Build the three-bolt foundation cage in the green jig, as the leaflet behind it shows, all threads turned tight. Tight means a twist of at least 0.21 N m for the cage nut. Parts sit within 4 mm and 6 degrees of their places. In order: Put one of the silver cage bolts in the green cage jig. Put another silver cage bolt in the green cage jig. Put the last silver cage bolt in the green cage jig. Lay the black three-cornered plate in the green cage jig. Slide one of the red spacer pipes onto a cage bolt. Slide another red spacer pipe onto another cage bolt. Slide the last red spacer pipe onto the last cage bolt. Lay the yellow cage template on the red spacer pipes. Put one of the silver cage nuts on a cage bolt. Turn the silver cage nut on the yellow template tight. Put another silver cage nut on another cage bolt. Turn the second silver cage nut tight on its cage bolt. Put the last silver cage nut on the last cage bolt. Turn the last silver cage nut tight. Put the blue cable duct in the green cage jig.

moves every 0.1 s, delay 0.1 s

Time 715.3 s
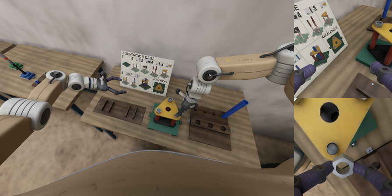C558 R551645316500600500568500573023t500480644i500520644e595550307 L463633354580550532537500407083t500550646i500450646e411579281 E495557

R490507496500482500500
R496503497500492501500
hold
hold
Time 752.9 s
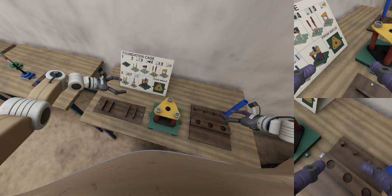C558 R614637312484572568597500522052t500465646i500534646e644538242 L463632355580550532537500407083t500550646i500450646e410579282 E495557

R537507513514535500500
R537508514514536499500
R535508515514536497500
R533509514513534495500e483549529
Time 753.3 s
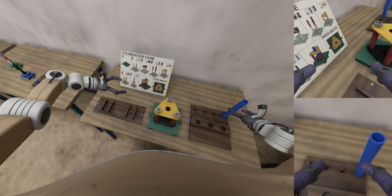C558 R631639318522557579596500473052t500465646i500534646e642552253 L463632355580550532537500407083t500550646i500450646e410579282 E495557

R526507511510528495500e483542521 L499498498
R518506507507521496500e485533514
R508503504504512497500
R501501501
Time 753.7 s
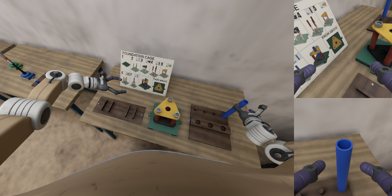C558 R640641322547548575585501447052t500465646i500534646e638562257 L463632355580550532537500407083t500550646i500450646e410579282 E495557

hold
hold
hold
hold
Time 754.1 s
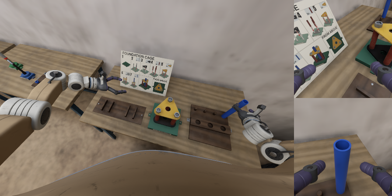C558 R641642322548547574584500445052t500465646i500534646e637564258 L463632355580550532537500407083t500550646i500450646e410579282 E495557

R497498500
R496498500
hold
hold
hold
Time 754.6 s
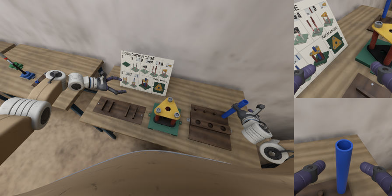C558 R640642322548547574584500445052t500465646i500534646e636565259 L463632355580550532537500407083t500550646i500450646e410579282 E495557

R502502504t500502500i500497500e500504493
R506506510501501500500t500501500i500499500e500509484
R509508512t500504500i500496500e500511480
R509506511t500504500i500496500e499511482
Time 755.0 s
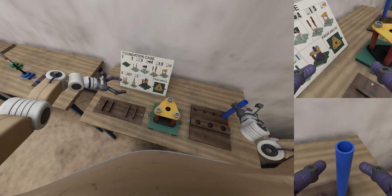C558 R642645326549546574583500444049t500467646i500532646e636568254 L463632355580550532537500407083t500550646i500450646e410579282 E495557

R507505510t500502500i500499500e498510486
R506503509t500510498i500484496e497509490
R504502506t500501500i500498500e497507494
R502500502t500510498i500486497e498505496
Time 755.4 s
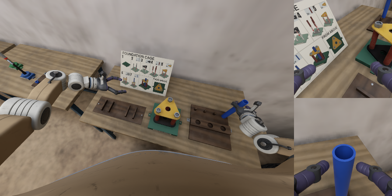C558 R645647330549546574583500444031t500474645i500522645e635572249 L463632355580550532537500407083t500550646i500450646e410579282 E495557

R500499500t500497501i500506502
Rt500497501
Rt500494502i500508502
Rt500501501i500499501
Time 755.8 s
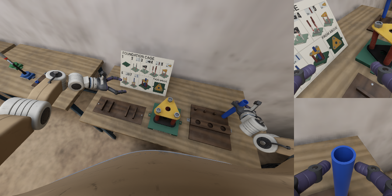C558 R646647330549546574583500444037t500472646i500526646e635573248 L463632355580550532537500407083t500550646i500450646e410579282 E495557

Rt500510500i500494500
Rt500505499i500493499
Rt500502500i500498500
Rt500504499i500495499
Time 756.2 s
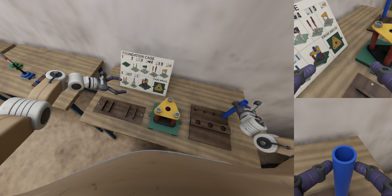C558 R646647330549546574583500445029t500477646i500523646e635573248 L463632355580550532537500407083t500550646i500450646e410579282 E495557

Rt500516495i500479492
Rt500526488i500464482
Rt500529486i500459477
hold
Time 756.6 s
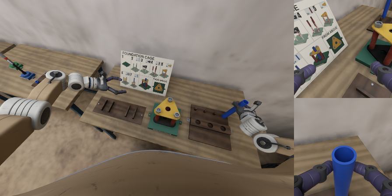C558 R646647330549546574583500445024t500480645i500521646e635572248 L463632355580550532537500407083t500550646i500450646e410579282 E495557

hold
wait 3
R499497498
hold
hold
